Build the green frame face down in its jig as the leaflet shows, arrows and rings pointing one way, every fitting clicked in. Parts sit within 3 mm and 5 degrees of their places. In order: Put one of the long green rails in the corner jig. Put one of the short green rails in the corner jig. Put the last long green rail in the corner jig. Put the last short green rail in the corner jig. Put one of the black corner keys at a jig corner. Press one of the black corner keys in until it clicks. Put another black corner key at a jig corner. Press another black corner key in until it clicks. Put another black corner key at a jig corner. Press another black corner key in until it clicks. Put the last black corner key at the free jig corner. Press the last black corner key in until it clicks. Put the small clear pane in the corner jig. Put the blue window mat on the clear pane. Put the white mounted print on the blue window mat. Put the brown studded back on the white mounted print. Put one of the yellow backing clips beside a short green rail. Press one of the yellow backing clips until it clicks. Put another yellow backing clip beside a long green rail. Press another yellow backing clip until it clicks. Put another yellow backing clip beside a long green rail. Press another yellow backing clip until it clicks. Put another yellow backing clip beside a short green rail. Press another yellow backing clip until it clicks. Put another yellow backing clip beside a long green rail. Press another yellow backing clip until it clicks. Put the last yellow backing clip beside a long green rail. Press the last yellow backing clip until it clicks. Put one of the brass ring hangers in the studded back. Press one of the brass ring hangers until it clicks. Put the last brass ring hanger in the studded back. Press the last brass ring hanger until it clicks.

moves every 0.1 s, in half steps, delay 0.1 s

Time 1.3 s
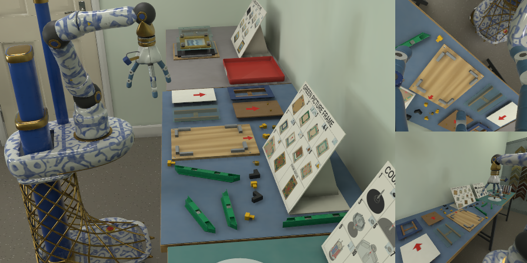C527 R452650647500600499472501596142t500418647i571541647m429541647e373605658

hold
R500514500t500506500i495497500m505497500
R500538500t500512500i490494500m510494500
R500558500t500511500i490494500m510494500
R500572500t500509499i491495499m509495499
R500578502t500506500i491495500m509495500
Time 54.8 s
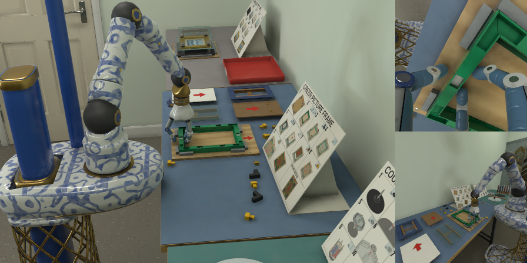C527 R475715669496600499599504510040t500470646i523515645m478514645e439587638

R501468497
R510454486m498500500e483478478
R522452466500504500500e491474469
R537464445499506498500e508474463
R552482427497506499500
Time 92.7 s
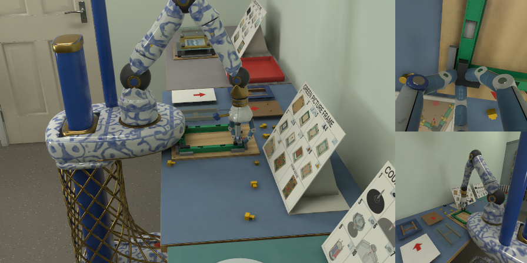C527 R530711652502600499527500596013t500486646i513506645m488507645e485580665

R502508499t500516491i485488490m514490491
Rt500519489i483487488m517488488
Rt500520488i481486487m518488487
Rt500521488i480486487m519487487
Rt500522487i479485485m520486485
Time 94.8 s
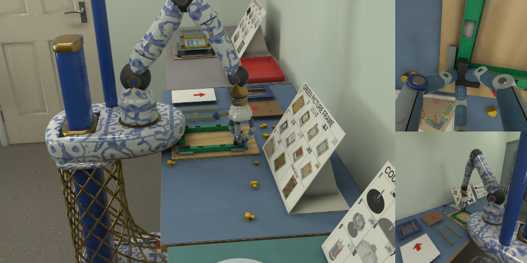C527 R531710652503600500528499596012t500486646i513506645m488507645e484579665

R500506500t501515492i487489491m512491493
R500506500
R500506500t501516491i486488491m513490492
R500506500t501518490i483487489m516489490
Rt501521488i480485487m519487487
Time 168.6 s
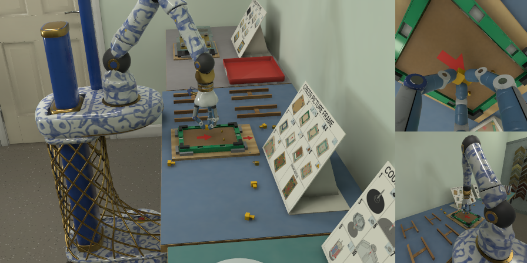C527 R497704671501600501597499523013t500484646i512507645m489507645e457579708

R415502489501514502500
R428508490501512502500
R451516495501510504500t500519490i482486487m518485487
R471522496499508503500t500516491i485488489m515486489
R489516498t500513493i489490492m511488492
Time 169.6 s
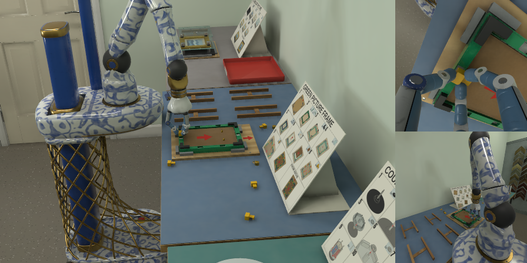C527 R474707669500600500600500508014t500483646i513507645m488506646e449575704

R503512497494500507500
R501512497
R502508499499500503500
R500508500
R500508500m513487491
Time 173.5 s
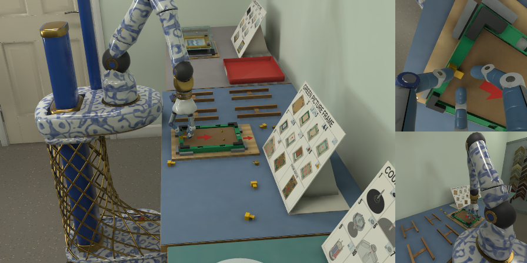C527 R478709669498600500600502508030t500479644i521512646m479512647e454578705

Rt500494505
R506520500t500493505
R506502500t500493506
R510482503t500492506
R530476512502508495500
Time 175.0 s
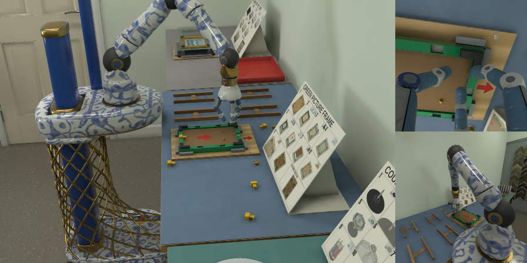C527 R524705688499600500594501467033t500476647i521512646m479512647e470589722

R595500537501524497500
R593502538499524498500
R590506535499524498500e542566516
R578518531501522497500e540566509
R562528524501518497500
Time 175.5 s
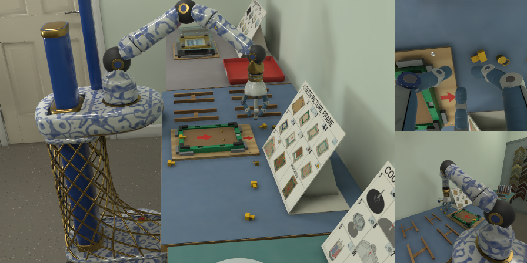C527 R549706698499600500585501447033t500476647i521512646m479512647e481605727

R539534513501514497500
R518534504501510497500
R506520500
hold
hold
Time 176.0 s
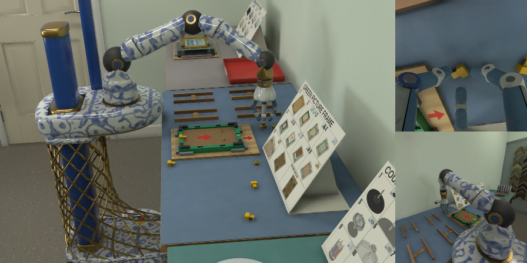C527 R557713701500600501579501439033t500476647i521512646m479512647e487616727

R499512498497500499500
R502524499
R502524499
R502518499
R500510500
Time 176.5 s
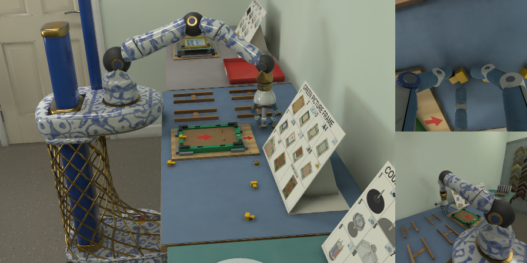C527 R557717700500600500579500439033t500476647i521512646m479512647e488618727

hold
hold
hold
Rt500505500i496498500m504498500
hold
Rt500505500i496498500m504498500
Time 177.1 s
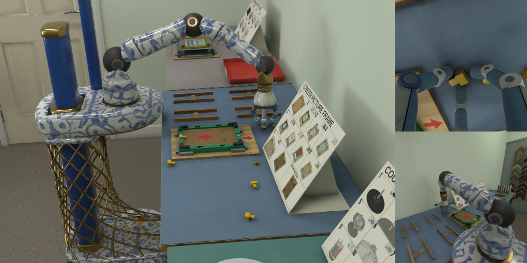C527 R557718700500600500579500439028t500479647i519511646m481511647e488619727

Rt500505500i496497500m504497500
Rt500504500i496497500m504497500
Rt500501500i499499500m501499500
Rt500513494i484491491m516491491
Rt500523486i472484479m528484479
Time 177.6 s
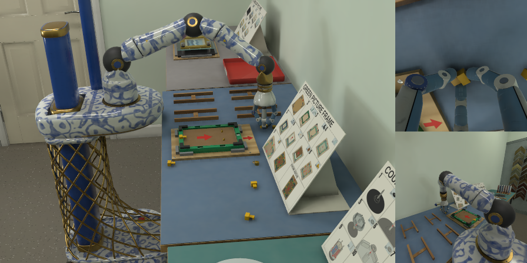C527 R557718700500600500579500439018t500484647i515508647m485508647e488619727

R497488499t500523486i472484479m528484479
R497470499t500519489i475486482m524487483
R487452499500492500500t500517490i477486484m523490485
R469442497500478500500m523491486
R445448490500464500500t500516491
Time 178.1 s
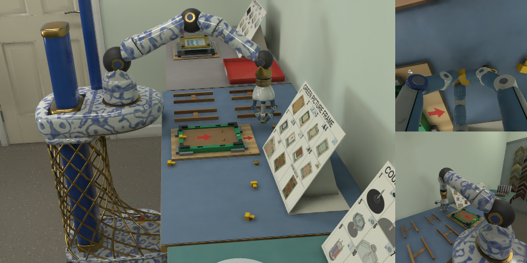C527 R554709700501600500583499445012t500487645i513508645m487505645e484610728

R423464488501456502500i478485484m522491486
R407478485499452503500e449428502
R401490486499450503500e450434497
R399498486501450502500i478485485m522492487
R401502486501450502500
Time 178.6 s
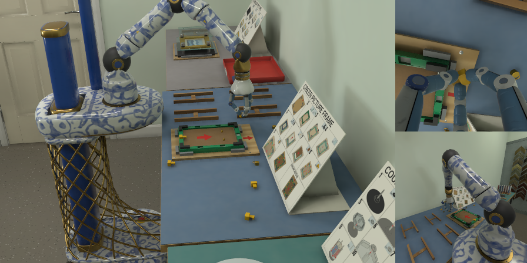C527 R532703697501600500598499482012t500487645i513508645m487505645e473594727

R398502484499450503500
R398500484499450503500
R400500484499450503500
R403500485499452503500i479485485m522493487
R412502488501456504500
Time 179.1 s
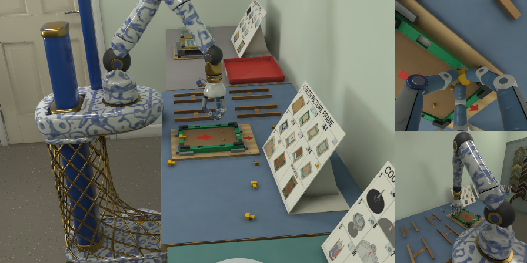C527 R505703693501600500596499528012t500487645i514508645m488506645e459580720

R423506488501462504500
R443512489499468503500
R464520494499476503500
R482518496501486502500
R493510498
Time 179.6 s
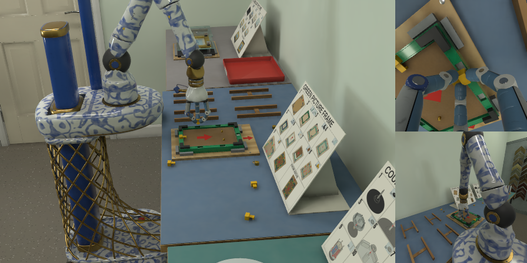C527 R489706691500600501583500556013t500487645i514508645m488506645e451575714

hold
Rm522494487
hold
R500502500499498498500
R499510498497494497500
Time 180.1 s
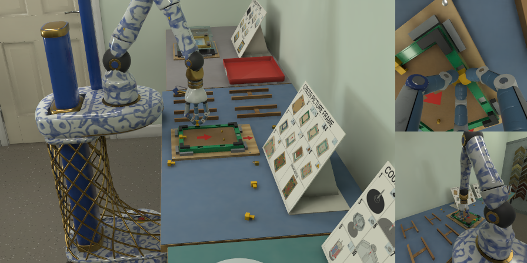C527 R489707690500600501582500557013t500487645i514508646m488507645e451575713

R499514498497494497500
R500512500499496498500
R499508498
R499506498
R500506500
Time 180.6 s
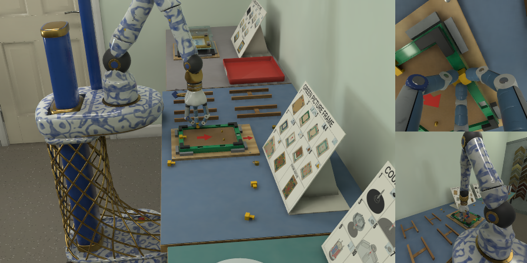C527 R489710690501600500581499559013t500487645i514507646m489507645e453576712

R501506502i477486484
hold
Rt501516491i476485483
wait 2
Rt500508496i487492493m512496494
Rt500501500i499500500m501500500
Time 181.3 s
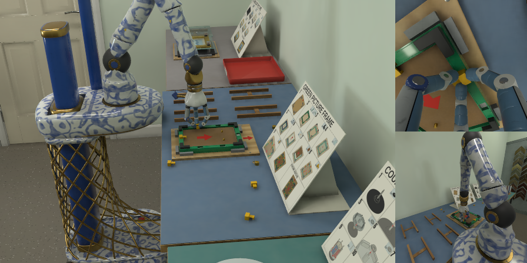C527 R489711690501600499581499559013t500487645i514508646m488507645e454576712

Rt500499500i501500500m499501500
Rt500498500i501500500m499501500
R500502500t500498499i501500499m499501499
Rt500497500i502501499m499501499
Rt500492501i505502500m495503500
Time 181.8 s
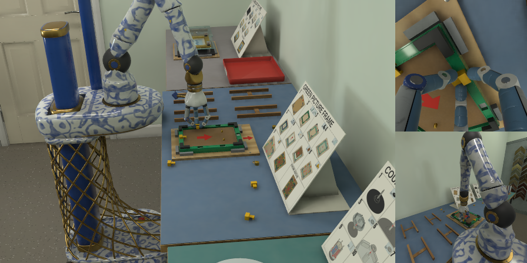C527 R489711690501600500580499559018t500485644i517509646m486508645e454577712

Rt500490502i504502500m494504501
Rt500491502i502502501
Rt500497501m496502502
R500494500m497502502
R500482500501500502500t500501500m498501501
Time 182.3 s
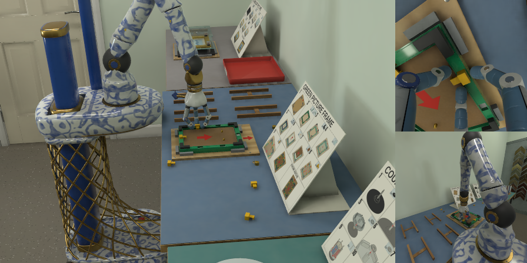C527 R489711690501600500580499559032t500475646i520512647m480512646e454577712

R499476498t500501500m500500501
R500480494501500502500m501500500
R501488487
R502496478
R503504480e512506498
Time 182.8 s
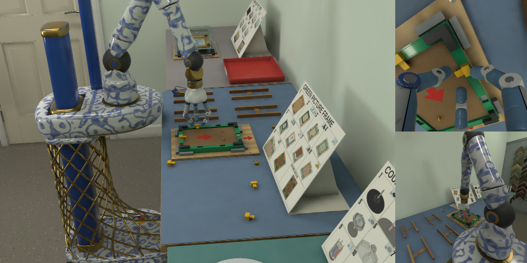C527 R489706688500600500581500559031t500477646i520512647m480512647e451575712

R500510489
R499514498
R500514500
R502512499
R501516497i501500501
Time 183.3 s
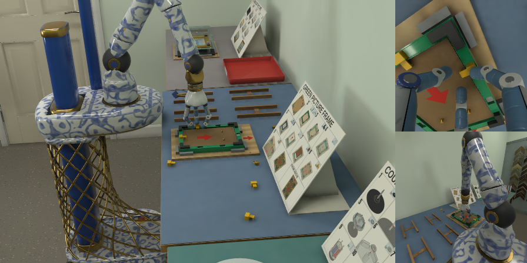C527 R489709686500600500580500559030t500477646i519511645m480512647e453576711

R501520497498500501500i502501502
R501522497
R500522496i503502504
Ri504503506
Ri505503507
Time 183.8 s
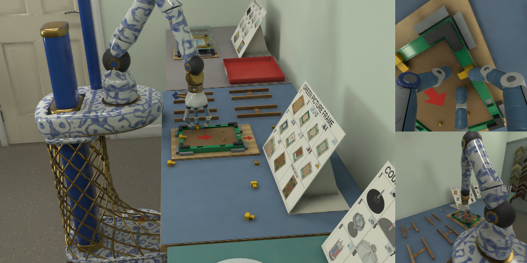C527 R489710687500600501580499559029t500477646i518510642m480512647e455577710

R500520496
Ri506504508
R500508496i507504508m499500500
R500488494i508505508
R494472483498506501500i509505506
R483462461501514502500
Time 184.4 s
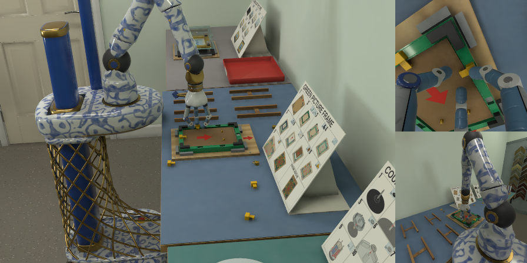C527 R489708686500600501580499559032t500477646i520512648m479512647e453576711

R474466435505522502500i498499498
R465484413508528504500i495497496
R461496401510532505500
R459500400510532505500
R459500400510532503500
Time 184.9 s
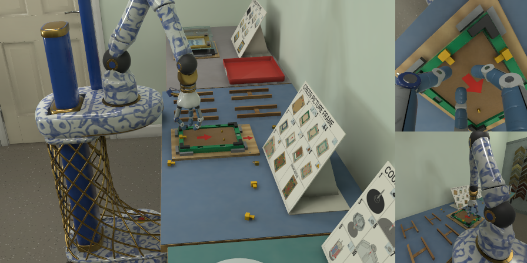C527 R481702668498600507591499541033t500477646i521512647m479512647e450575702

R459500400509532501500
R459504400509532501500
R460510404511530500500e514536435
R464520413508528499500
R470532430506526500500
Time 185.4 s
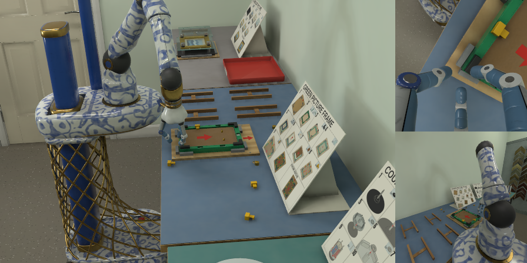C527 R470703641501598518599497512032t500477646i521512647m479512647e453582685

R480538452506520498500
R488540474504514499500
R494530489502510499500
hold
hold
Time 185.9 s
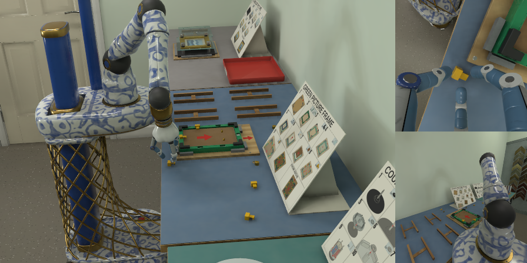C527 R465712630505597523600496494032t500476646i521512647m479512647e455592672

R501500502
hold
R502504499
R502510499
R500514500500498500500
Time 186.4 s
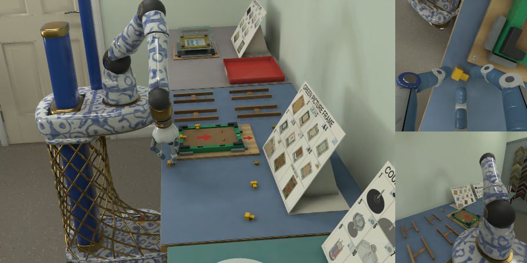C527 R466713630505597523600496494032t500476646i521512647m479512647e455592672

R500516500
R500516500
R499514498
R499510498
R500504500
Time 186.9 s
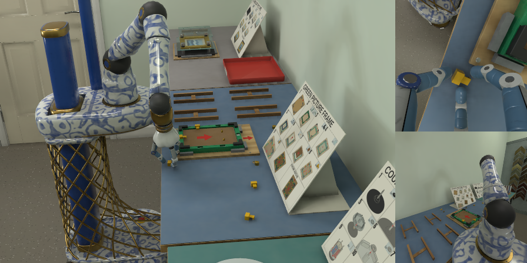C527 R466717630505597523600496495032t500476646i521512647m479512647e456594670

hold
hold
hold
Rt500505500i495497500m505497500
hold
Rt500505500m505497500
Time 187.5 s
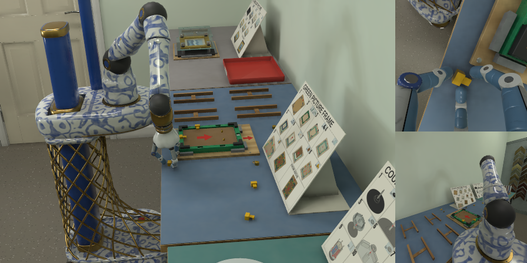C527 R466717630505597523600496495027t500479647i519511647m481511647e456595670

Rt500505500i495497500m505497500
Rt500503499i496497498m504497498
Rt500501500i498499500m502499500
Rt500502499i497498498m504498498
Rt500506498i493496497m507496497
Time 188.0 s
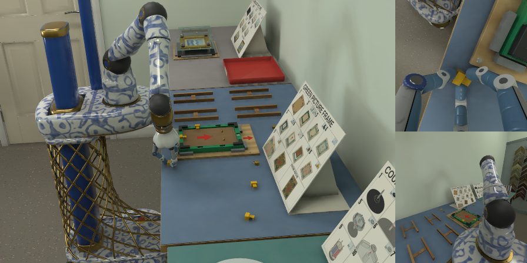C527 R466717630505597523600496495018t500483647i515508647m485508647e456595670

Rt500507497i491495496m509495496
Rm508495496
R501500497
R502500493
R502500489i493496496
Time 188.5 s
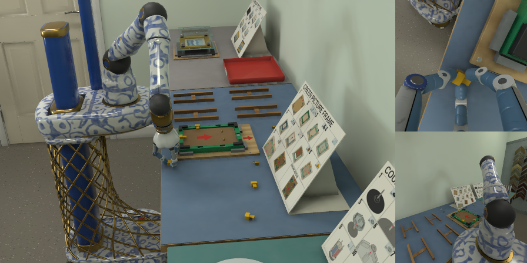C527 R466717629505597523600496495016t500484646i513508646m487508646e456595669

R503498486
R505498490
R502500495
hold
hold
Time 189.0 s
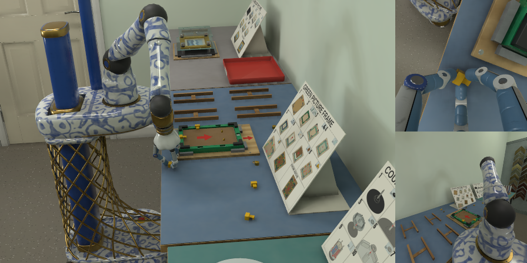C527 R466717627505597523600496495016t500484646i513508646m487508646e456596668

hold
Rt500503498i496498498m504497498
Rt500499500i499500500m501500500
Ri501500500m499501500
Rt500499500i501501500m498501500
Rt500498500i502501500
Rt500497500i503502500m498501500
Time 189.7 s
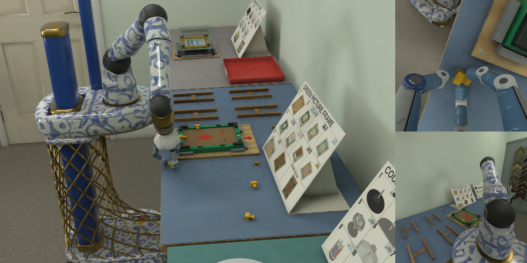C527 R466717627505597523600496495019t500482646i515509647m485509647e456596668

Rt500495500i505503500m495503500
Rm495503500
Rt500497500i503502500
Ri502501500
R500496500
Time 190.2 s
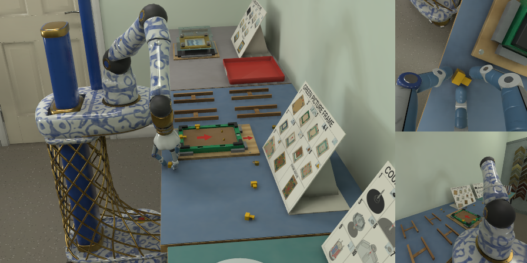C527 R466717627505597523600496495030t500477646i520511646m480512647e456596668

R500488500
R498480501
R498474501
R501480502
R501490502
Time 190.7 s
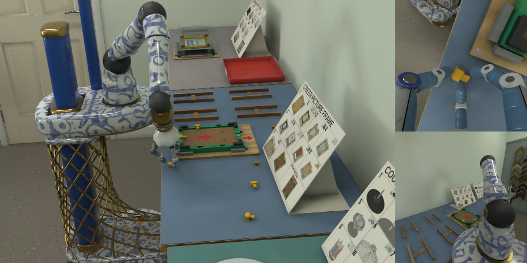C527 R466713627505597523600496495032t500476646i521512646m479512647e455593670

hold
hold
hold
R501490502488502502500
R500484504476506505500
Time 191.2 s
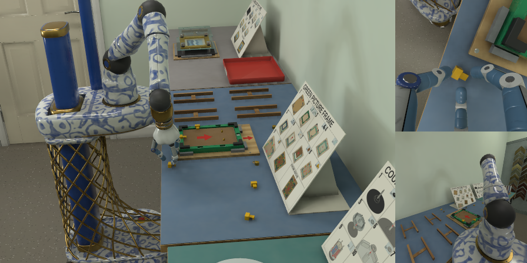C527 R466712627505598522600496494032t500476646i521512646m479512647e455593670

R501496508470506507500
R501512504473506508500
R501512502482504504500
hold
R500500500
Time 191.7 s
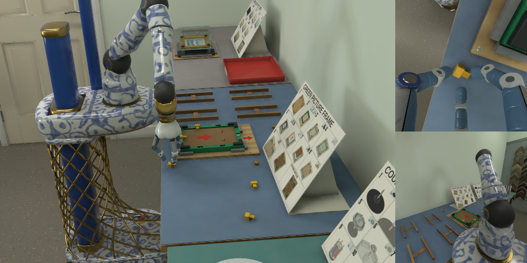C527 R466713627501600501600499490032t500476646i521512646m479512647e457588680

hold
R500502500
R500510500498500501500
R499520498
R500524500e517516494
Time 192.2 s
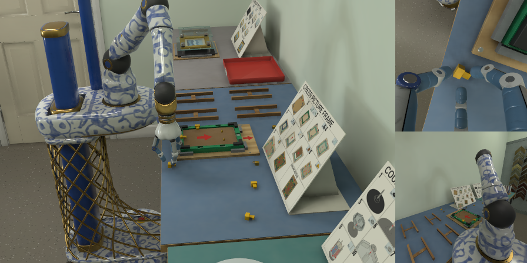C527 R466714627500600500600500490032t500476646i521512646m479512647e457588680

R499518498e513512495
R500510500e505506496
Re499502498
hold
hold
Rt500502500i498499500m503498500
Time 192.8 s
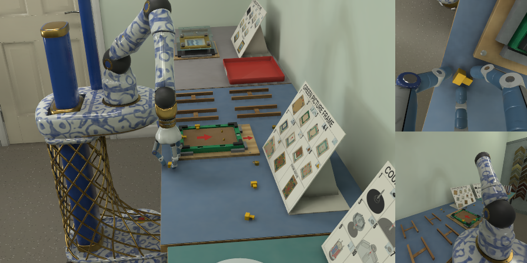C527 R466718627500600500600500490032t500476646i521512646m479512647e459591679

Rt500505500i496498500m505497500
hold
Rt500505500i496498500m505497500
Rt500505500i496497500m504498500
Rt500501500i498499500m501499500
Rt500508497i489494495m511493494
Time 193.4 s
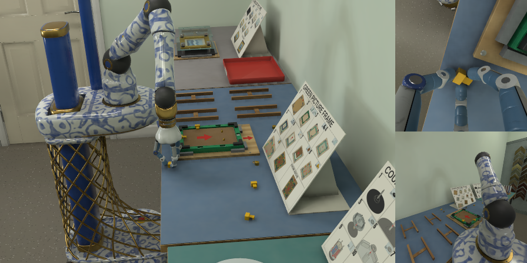C527 R466717627500600500600500490019t500483646i516509647m485509647e459591679

Rt500517491i479488486m522487485
R500496500t500521488i474485482m527485481
R501480502t500519489i478486485m523486484
R503462503500496500500i482487487m519487486
R507456508501476502500t500518490i483487488m518487487
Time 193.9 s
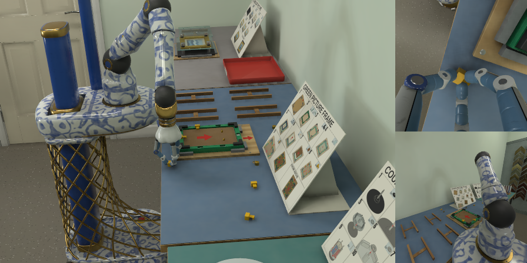C527 R466715627500600500600500491012t500485646i511508644m490507645e458588681

R516458513501456502500i484487488
R524466519500444500500
R528474524500440500500
R531482527500438500500t500517490i485487489m517486488
R535488530500438500500
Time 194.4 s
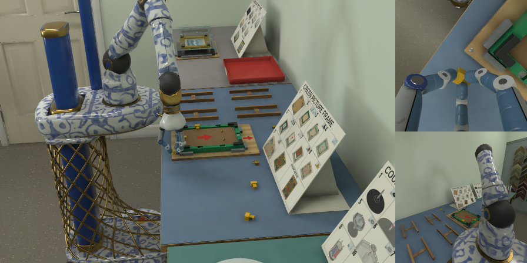C527 R471706631500600500595500530012t500485646i511508644m490507645e454583685

R535492532500438500500
R535496532501440502500t500520489i484486488m518485487
R537498531501440502500t500521488i482485487m519485485
R537500531502440499500
R537500531502438499500
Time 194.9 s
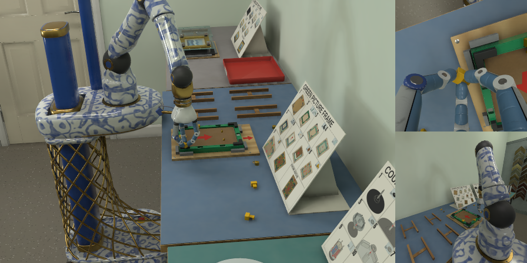C527 R481704640499600500563500578012t500484646i511507644m490507645e453581688

R535500530500438500500e507500508
R535504530500440500500i483484487m519484485
R534508528500444500500
R524514519500452500500
R513520512500462500500m518484486
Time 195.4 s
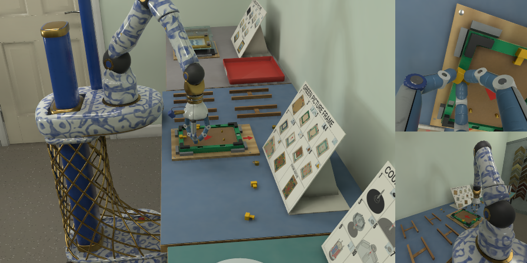C527 R491705648499600501511500599012t500484646i511507645m490507645e454581689

R506514504502478499500
hold
Ri484485488m517483486
hold
R500500500499500498500
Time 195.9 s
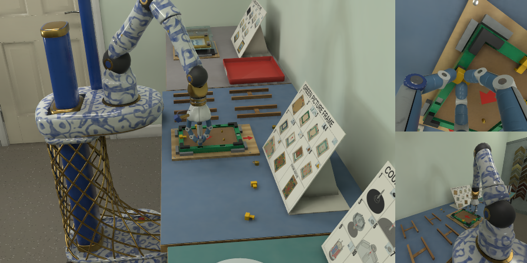C527 R492707649499600501492499600012t500484646i511507645m490506645e455583687

R499504503499498496500
R499508503500498496500
R501510502i485484488
R502510499
R500508500499500498500
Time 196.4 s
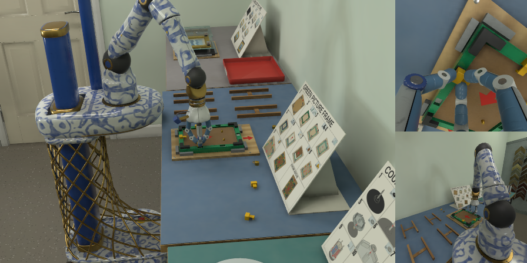C527 R492709650502600501491499600012t500484646i511507645m490506645e455583686

R500506500
R500504500
R500504500t500522487m516483487
hold
hold
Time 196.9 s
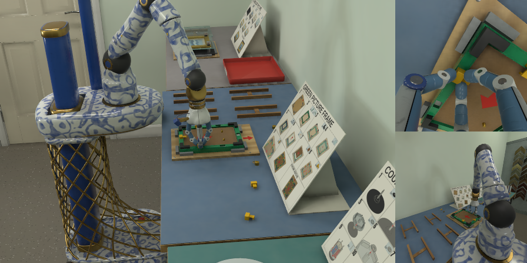C527 R492711650502600501491499600012t500484646i511507645m490506645e455584686

Ri486484489
hold
Rt500517491i488490493m512487491
Rt500506497i496496497m504495497
Rt500499500i500500499m499500500
Rt500499500i501500500m499501500
